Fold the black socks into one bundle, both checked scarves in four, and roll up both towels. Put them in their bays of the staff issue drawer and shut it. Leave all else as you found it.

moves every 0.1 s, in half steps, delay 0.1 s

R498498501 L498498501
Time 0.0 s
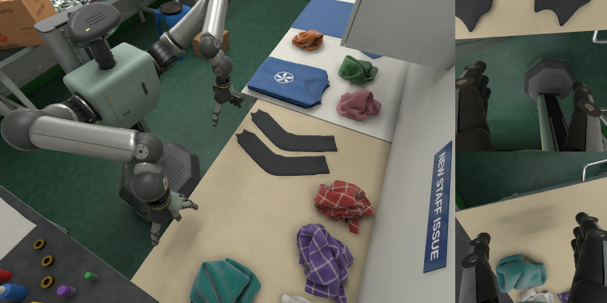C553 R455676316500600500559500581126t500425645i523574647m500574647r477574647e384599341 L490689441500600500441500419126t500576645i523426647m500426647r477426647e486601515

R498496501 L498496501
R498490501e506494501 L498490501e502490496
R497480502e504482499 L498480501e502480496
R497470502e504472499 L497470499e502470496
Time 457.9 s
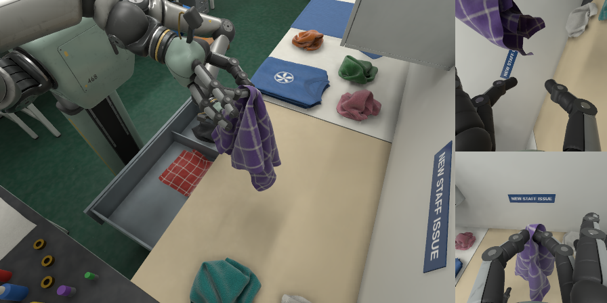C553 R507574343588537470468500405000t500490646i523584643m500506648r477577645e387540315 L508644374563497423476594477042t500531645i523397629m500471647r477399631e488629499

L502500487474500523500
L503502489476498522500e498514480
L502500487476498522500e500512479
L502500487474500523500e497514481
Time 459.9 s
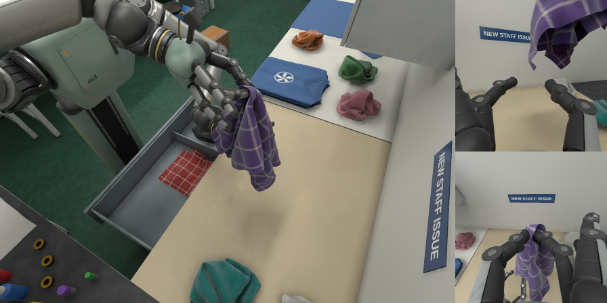C553 R507574342588537470468500405000t500490646i523584643m500506648r477577645e387540315 L514646360568483429428500431042t500531645i523397629m500471647r477399631e482646483

hold
hold
L503498494t500497500m500503500r500498498
L511496487t500496499i500501501m500507498r500499499
L515494485t500499500m500502500r500498498
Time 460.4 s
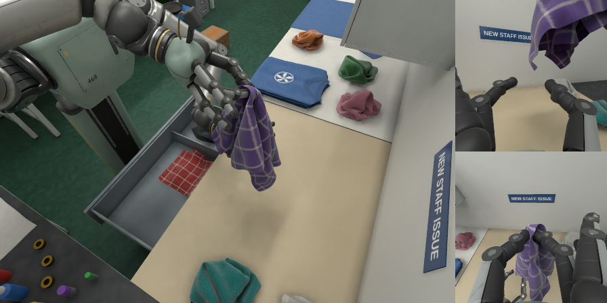C553 R507574342588537470468500405000t500490646i523584643m500506648r477577645e387540315 L515646359568483429428500431042t500530645i523397629m500471647r477399631e482646482

L513494486t500498500m500503500r500498498
L511494487t500493499i500504503m500510498r500500499
L511492487t500499500i500500499m500502500r500498498e508490486
L512490489i500499499m500497500r500496496
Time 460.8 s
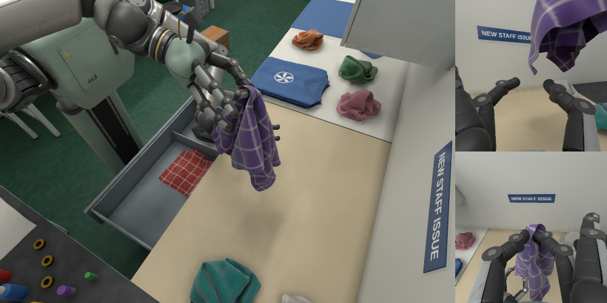C553 R507574342588537470468500405000t500490646i523584643m500506648r477577645e387540315 L518645356568483429428500431033t500527645i523399630m500477646r477400632e482645480

L510490490t500500501m500497502r500496496
L508488489t500499500m500503500
L508486489t500495499i500503503m500510498r500498498
L507484492t500500501i500499500m500501500r500496496
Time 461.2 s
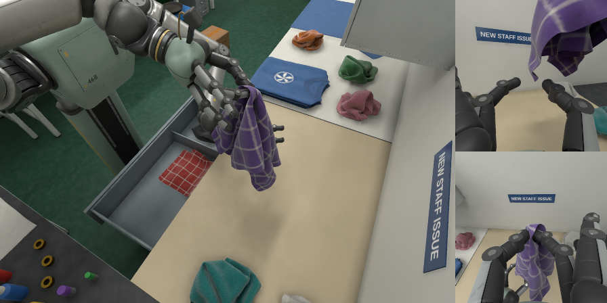C553 R507574342588537470468500405000t500490646i523584643m500506648r477577645e387540315 L521643353568483429428500431031t500526645i523398629m500477647r477402633e484643478

L506484494t500500501m500497501r500496496
L503488496i500499499
hold
L498498501i500499499
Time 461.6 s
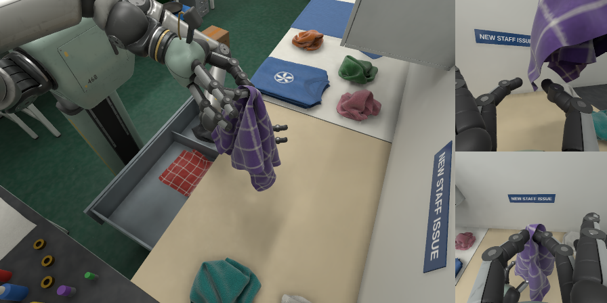C553 R507574342588537470468500405000t500490646i523584643m500506648r477577645e387540315 L522640351568483429428500431029t500525645i523398630m500478647r477402633e484642477

Li500498498r500496496
Lt500497500i500498498m500502500r500495496
Lt500494500m500506500
Lt500494500
Lt500494500m500506500
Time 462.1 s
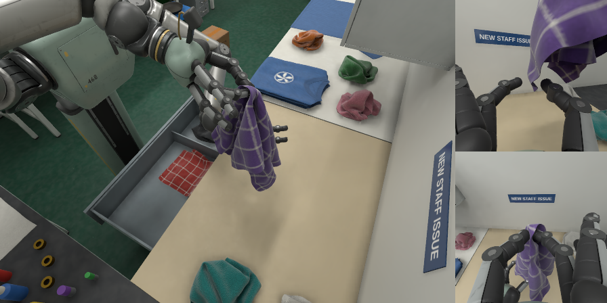C553 R507574342588537470468500405000t500490646i523585643m500506648r477577645e387540315 L523640351568483429428500431026t500523645i523400631m500479647r477400632e484642477

Lt500494500m500506500
Lt500494500m500506500
Lt500494500m500506500
Lt500494500m500506500
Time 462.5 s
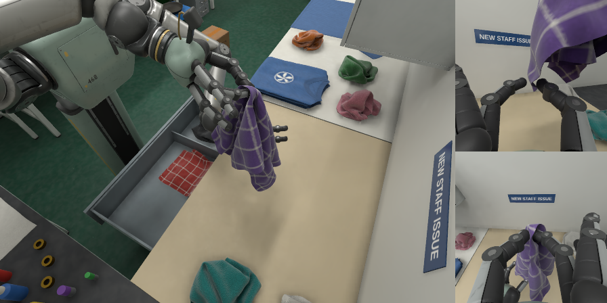C553 R507574342588537470468500405000t500490646i523585643m500506648r477577645e387540315 L523640351568483429428500431012t500516645i523400631m500486647r477398630e484642477

Lt500494500m500506500
Lt500494500m500506500
Lt500494499m500506499
Lt500493499m500507499
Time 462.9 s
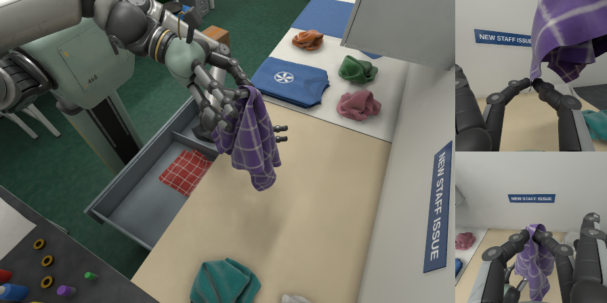C553 R507574342588537470468500405000t500490646i523585643m500506648r477577645e387540315 L523640351568483429428500431000t500510646i523400631m500493647r477398630e484642477

Lt500493499
Lt500489495i500499499m500516492r500501500
Lt500480489i500502501m500530482r500503503
Lt500472483i500505504m500540472r500506505
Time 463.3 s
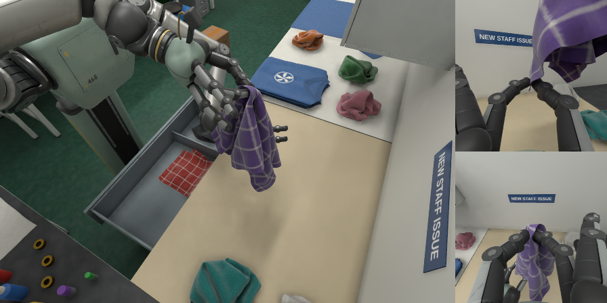C553 R507574342588537470468500405000t500490646i523585643m500506648r477577645e387540315 L523640351568483429428500431000t500509647i523400632m500492648r477400632e484642477

Li500506505r500506505
Lt500473484i500505503m500539473r500507505
Li500503502r500506504
Li500503502r500504503
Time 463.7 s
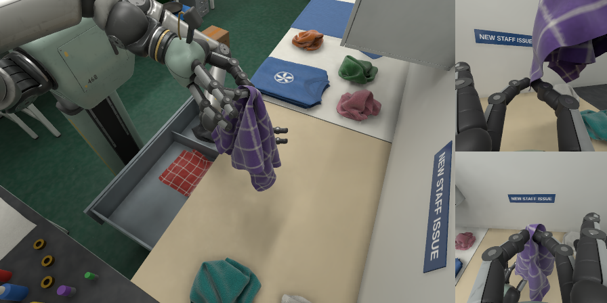C553 R507574342588537470468500405000t500490646i523585643m500506648r477577645e387540315 L523640351568483429428500431000t500509646i523409638m500492648r477408638e484642477

Li500506503r500505503
L499498503i500505503r500505503
R497504495 L505494513507506492500i500504502r500503502
R497510486 L512490526516510484500i500505503r500503502
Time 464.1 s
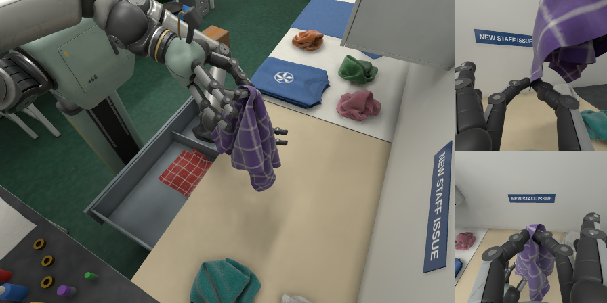C553 R507574342588537470468500405000t500490646i523585643m500506648r477577645e387540315 L523640351568483428427501431000t500509646i523414641m500492648r477414641e484642477

R498514483 L515484531520512482500e525450555
R497516486 L512482530520512482500r500501500
R496516484 L513478527520512482500
R496516484 L513478527520512482500r500500499
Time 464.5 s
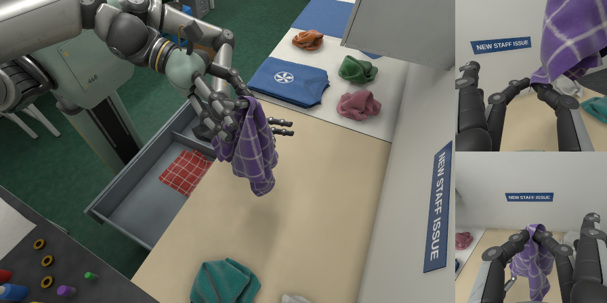C553 R507578339588537470468500405000t500490646i523585643m500506648r477577645e386543312 L526638357559485421423521439000t500509646i523419644m500493648r477416643e489633488

R496518484 L512474526520512482500r500503501
R496518484 L511472524522512481500r500505502
R496518484 L509470520522512481500r500506503
R496520484 L509468520522512481500e507448533
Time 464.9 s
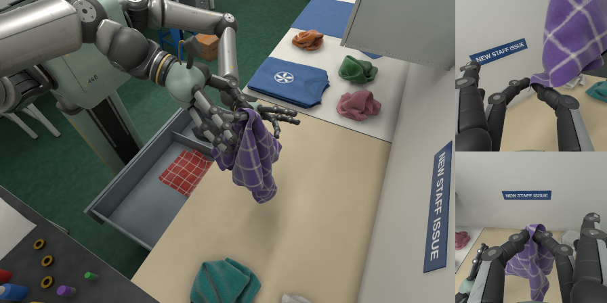C553 R507582335588537470468500405000t500490646i523585643m500506648r477577645e385546309 L529632362550490414423540450000t500509646i523419644m500493648r477419643e491623498

R496522484499500498500 L509466520522514481500e505444534
R493522483498498496500 L506464519523514479500e502446533
R493524483 L502460520523514479500e499448532
R494526481498498496500 L500454521523514480500e498444530
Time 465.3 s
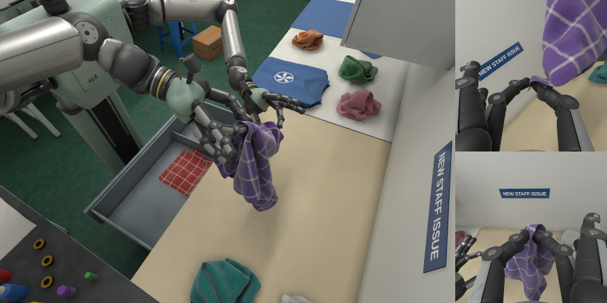C553 R506587331589536471469500405000t500490646i523585643m500506648r477577645e383549306 L530625366541498409427559466000t500509646i523419644m500493648r477422645e492612506

R492528481498498496500 L499450523525514479500
R493528483500498496500 L496450523524514478500
R494528485500498496500 L494446519523514479500
R495528487498498496500 L492446515523514480500
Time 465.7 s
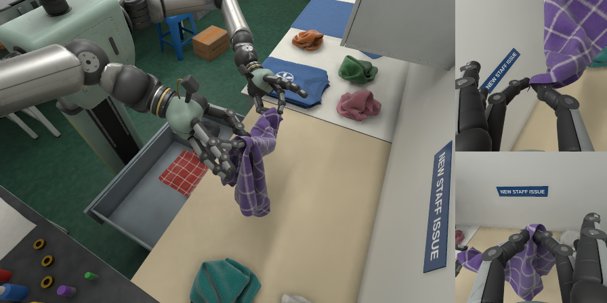C553 R506593327590533472470500405000t500490646i523585643m500506648r477577645e381555302 L530615371532509406435574485000t500509646i523419644m500493648r477422645e491600513

R495526491498498496500 L492442514525512479500
R496524493500498496500 L492444511523512480500
R496526497 L490442508522512481500e499446494
R496526502499498498500e501512493 L489442504520512482500e501448490
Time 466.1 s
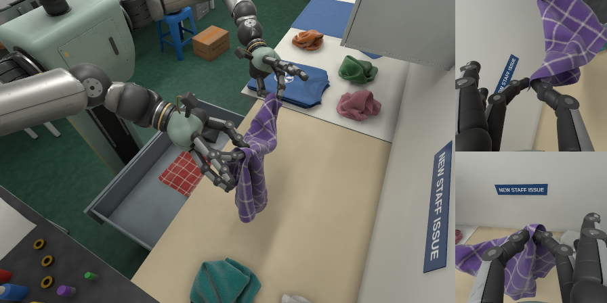C553 R505599325591531473472500404000t500490646i523585643m500506648r477577645e379560299 L528604374525521405447584504000t500509646i523419644m500493648r477422645e489591516

R497520504498498496500 L487442500518510483500
R496522505498498496500 L486440496518510483500
R497524506 L485438494519510485500
R497522511501498497500 L485436492519510485500
